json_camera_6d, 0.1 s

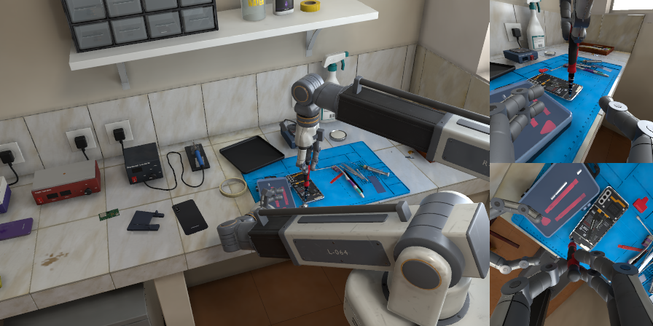R 176 11 1250, 7 81 59, 51 -54 67, 6, tips 0 -13 145, 12 12 146, -12 9 146. L 130 108 1253, 66 -29 69, 75 35 -56, 69, tips 0 44 145, 12 -42 147, -12 -43 147. Camera 896, -7 -81 -59
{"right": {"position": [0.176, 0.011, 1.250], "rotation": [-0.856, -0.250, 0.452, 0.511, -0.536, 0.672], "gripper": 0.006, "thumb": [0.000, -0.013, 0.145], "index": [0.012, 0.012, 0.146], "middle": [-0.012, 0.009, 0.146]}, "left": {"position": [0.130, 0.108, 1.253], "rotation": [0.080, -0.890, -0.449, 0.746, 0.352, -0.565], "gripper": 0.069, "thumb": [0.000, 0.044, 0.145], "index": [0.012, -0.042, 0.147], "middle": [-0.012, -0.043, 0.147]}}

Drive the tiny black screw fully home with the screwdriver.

{"right": {"position": [0.175, 0.013, 1.250], "rotation": [-0.479, -0.491, 0.728, 0.875, -0.334, 0.350], "gripper": 0.000, "thumb": [0.000, -0.005, 0.142], "index": [0.012, 0.004, 0.143], "middle": [-0.012, 0.005, 0.145]}, "left": {"position": [0.130, 0.108, 1.253], "rotation": [0.080, -0.890, -0.449, 0.746, 0.352, -0.565], "gripper": 0.070, "thumb": [0.000, 0.044, 0.145], "index": [0.012, -0.043, 0.147], "middle": [-0.012, -0.043, 0.147]}}
